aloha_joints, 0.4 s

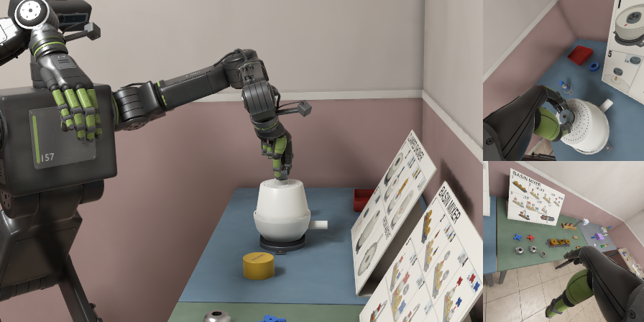R joints 112 37 -74 93 -101 98 -127, 520 -159 375, 0 0 -100, 100 0 0, 96, tips 15 -12 123, 21 106 124, 4 106 125, -13 107 122, -28 104 102. L joints 119 51 -121 94 92 -116 155, 437 397 185, -1 1 -100, 51 -86 -1, 23, tips 14 -29 124, 23 -66 125, 6 -67 125, -10 -43 56, -22 -42 51. Torso joints 367. Base. Camera 1690 -722 586, -76 61 -22, 63 78 -4
[2.078, 0.893, -2.116, 1.639, 1.609, -2.021, 2.703, 0.24, 0.014, -0.029, 0.124, 0.023, -0.066, 0.125, 0.006, -0.067, 0.125, -0.010, -0.043, 0.056, -0.022, -0.042, 0.051, 1.961, 0.650, -1.290, 1.624, -1.769, 1.702, -2.210, 1.00, 0.015, -0.012, 0.123, 0.021, 0.106, 0.124, 0.004, 0.106, 0.125, -0.013, 0.107, 0.122, -0.028, 0.104, 0.102, 0.367, 0.000, 0.000, 0.000]

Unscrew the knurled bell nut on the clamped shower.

[2.079, 0.893, -2.116, 1.637, 1.610, -2.021, 2.700, 0.32, 0.014, -0.025, 0.124, 0.023, -0.070, 0.125, 0.006, -0.070, 0.125, -0.010, -0.043, 0.055, -0.021, -0.041, 0.051, 1.960, 0.650, -1.291, 1.623, -1.769, 1.702, -2.210, 1.00, 0.015, -0.012, 0.123, 0.021, 0.106, 0.124, 0.004, 0.106, 0.125, -0.013, 0.107, 0.122, -0.028, 0.104, 0.102, 0.367, 0.000, 0.000, 0.000]
